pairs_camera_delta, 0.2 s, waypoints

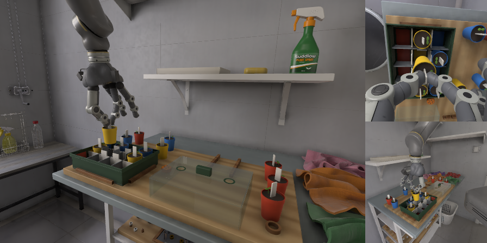R -240 -8 597, 3 95 30, 46 -28 84, 0, tips 0 -12 175, 30 95 176, 0 8 177, -30 94 176. Base. Camera 294, 3 -98 -19

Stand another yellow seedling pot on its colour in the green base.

position x=-1 y=+14 z=+2 rotation rx=-0.3 ry=-0.1 rz=+0.3 thumb thumb_x=+0 thumb_y=+11 thumb_z=-5 index index_x=+0 index_y=+0 index_z=+0 middle middle_x=+0 middle_y=-16 middle_z=-8 ring ring_x=+0 ring_y=+0 ring_z=+0 | base forward=+0 left=+0 turn_left=+0.0
